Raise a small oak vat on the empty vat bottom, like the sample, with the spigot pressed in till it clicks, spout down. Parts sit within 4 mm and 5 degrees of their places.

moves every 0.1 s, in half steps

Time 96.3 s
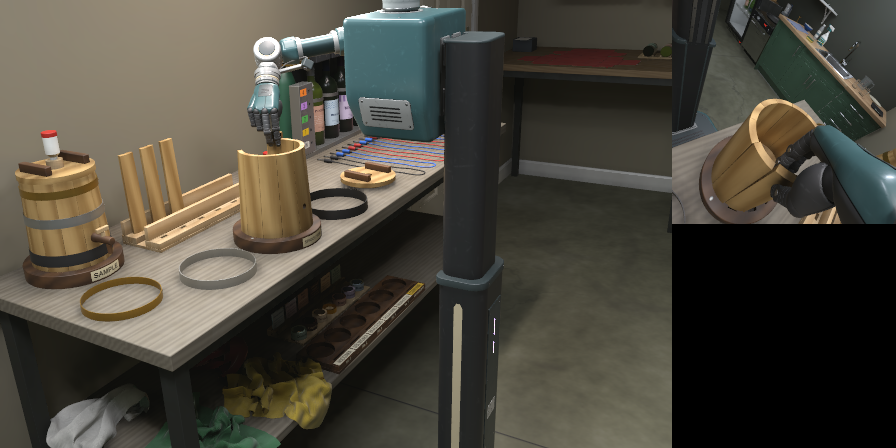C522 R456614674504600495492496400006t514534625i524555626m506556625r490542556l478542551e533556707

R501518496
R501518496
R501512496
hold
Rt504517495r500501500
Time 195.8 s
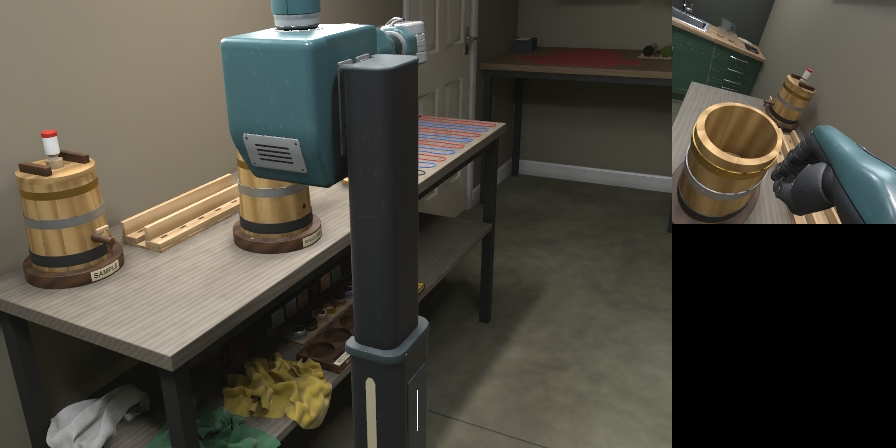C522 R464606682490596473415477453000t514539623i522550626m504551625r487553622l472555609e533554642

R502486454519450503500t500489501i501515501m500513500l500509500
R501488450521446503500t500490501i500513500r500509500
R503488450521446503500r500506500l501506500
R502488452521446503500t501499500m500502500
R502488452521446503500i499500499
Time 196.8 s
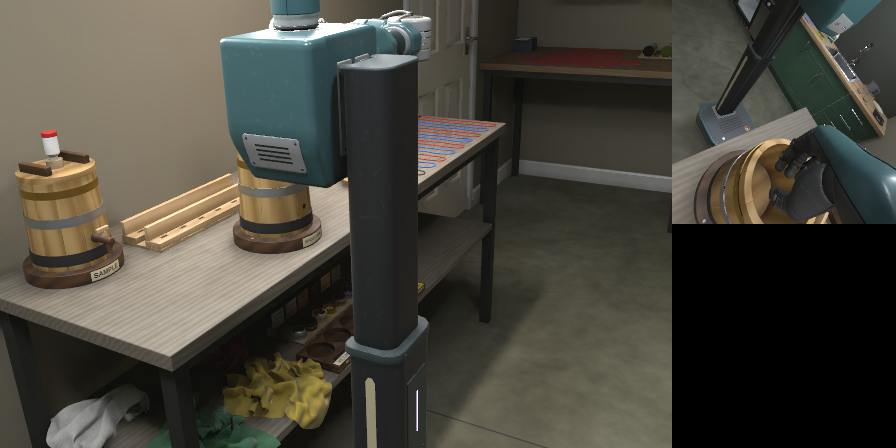C522 R466600658493600507499507400018t515530624i521563625m504563625r487564622l473566609e535551641

R506488451521446503500
R506488453521446501500
R504490453519446501500
R504490451519446503500
R504492453521448503500
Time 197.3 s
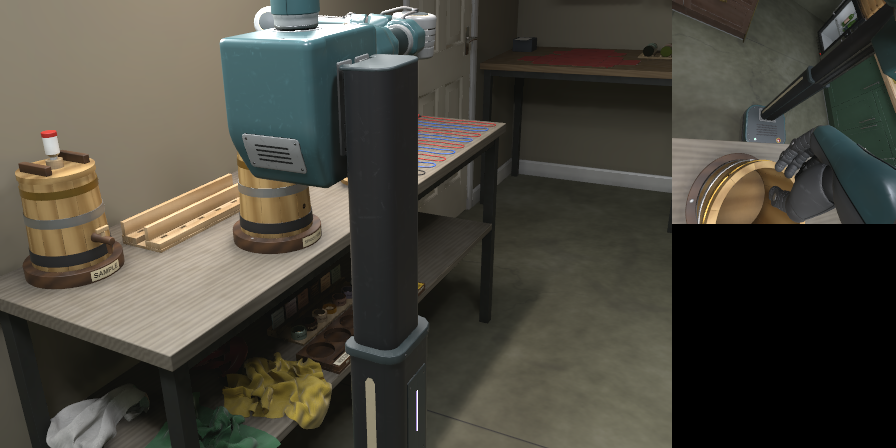C522 R467597647483596521547526416018t515530624i521563625m504563625r487564622l473566609e538550640

R507504457519452501500
R506518461515460502500
R504532476509476502500
R501536489
R501524496
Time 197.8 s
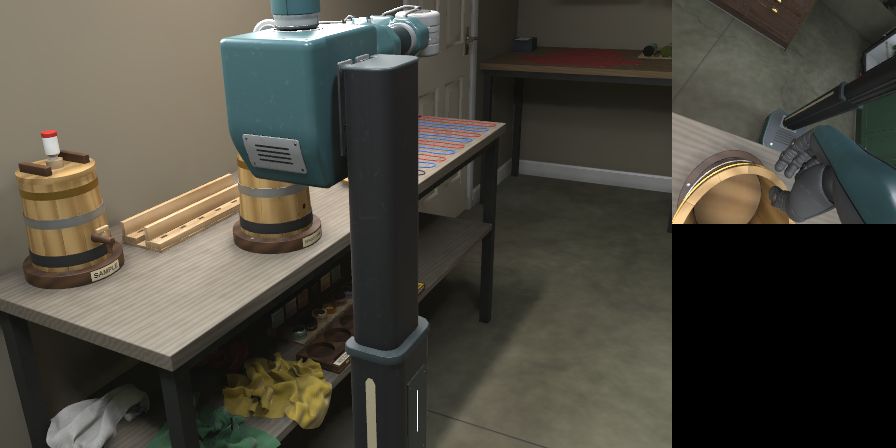C522 R468604641476594525566534433018t515530624i521563625m504563625r487564622l473566609e540549639

R501508498
hold
hold
R501508498
R503520497
R506524498
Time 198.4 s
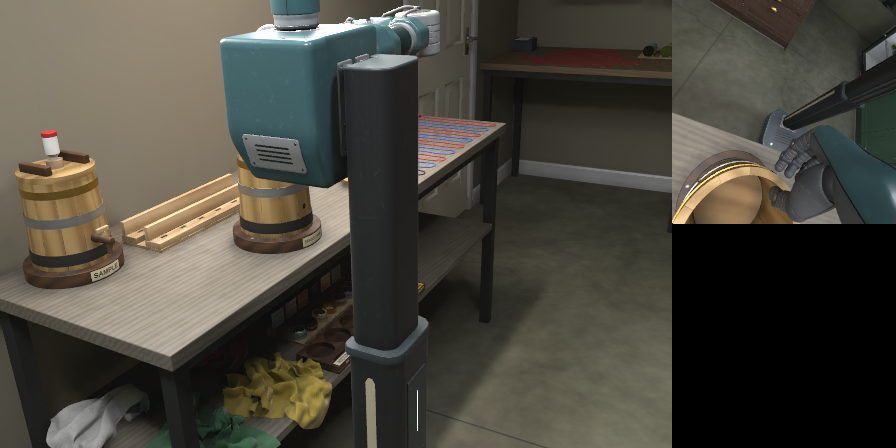C522 R468606641476594524565534432018t515530624i521563625m504563625r487564622l473566609e540548639

R504522499
R500518500
R498514499
R498518499
R499522498
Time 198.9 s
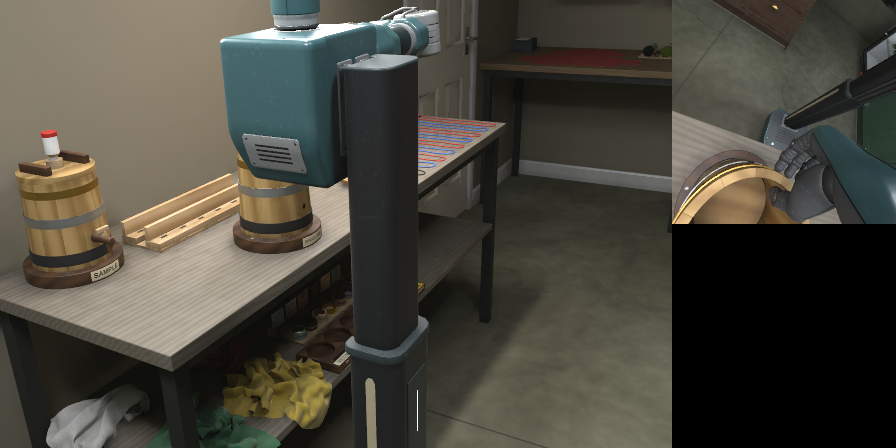C522 R468612642476594524565534432018t515530624i521563625m504563625r487564622l473566609e540549639

R499522498
R499522498
R498518501m500504503
Rm500507505
Rm500509506
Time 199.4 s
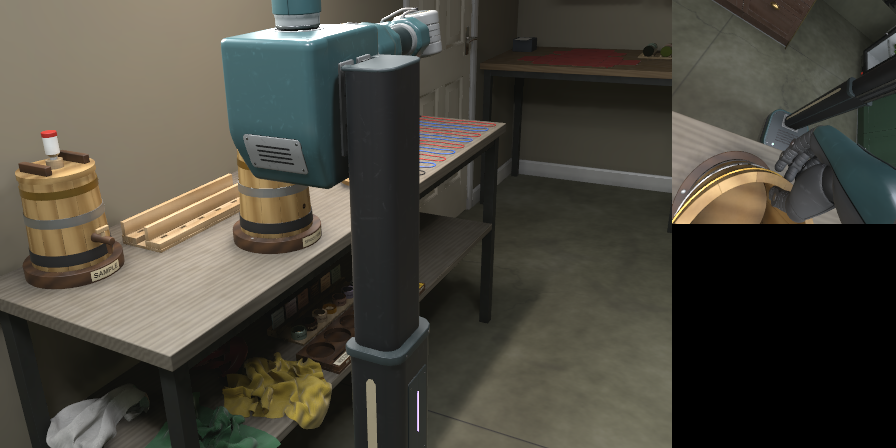C522 R469615641476594524565534432014t515530624i521563625m504556621r487564622l473566609e539549639

Rm500510506
Rm499512507
Rm499513507
R495508505m499514508
R492498508m499516508
R488482511m499517509
R489460507m500516507
